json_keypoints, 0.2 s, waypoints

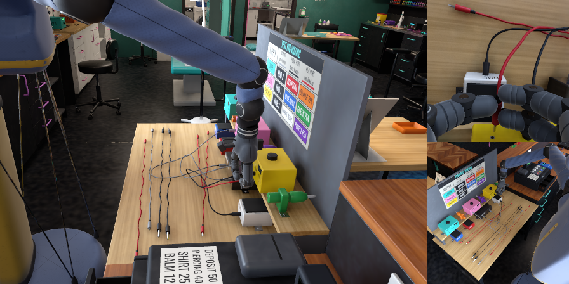R 713 -653 941, 6 14 -99, 18 97 15, 0, tips 0 -12 159, 15 9 160, -15 11 160. Base. Camera 304 -1469 1501, 32 85 -43, 94 -33 5
{"arm": {"points": [705.1, -669.8, 1059.7, 710.9, -662.3, 939.6, 714.6, -642.8, 942.7], "thumb": [0.0, -12.3, 158.8], "index": [15.2, 9.2, 160.1], "middle": [-15.2, 11.1, 160.3]}, "base": [0.0, 0.0, 0.000]}

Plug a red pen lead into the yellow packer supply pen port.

{"arm": {"points": [708.7, -671.2, 1058.7, 713.4, -663.9, 938.6, 716.9, -644.5, 941.6], "thumb": [0.0, 1.7, 149.8], "index": [15.2, -1.8, 153.1], "middle": [-15.2, -0.9, 153.3]}, "base": [0.1, 0.0, 0.000]}
